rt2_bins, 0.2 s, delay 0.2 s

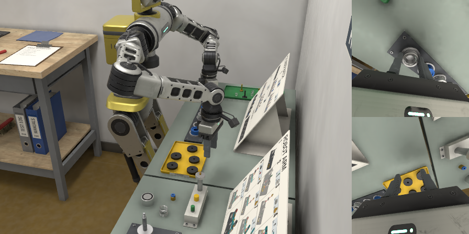R 351 -371 92, 0 0 -100, -23 -97 0, 52. L 278 116 31, 0 -1 -100, 46 -89 1, 39. Base. Camera 476 -1458 821, -19 85 -48, 98 21 -1

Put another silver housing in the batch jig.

0 148 124 127 124 122 102 116 128 128 130 128 128 128 135 128 128 128
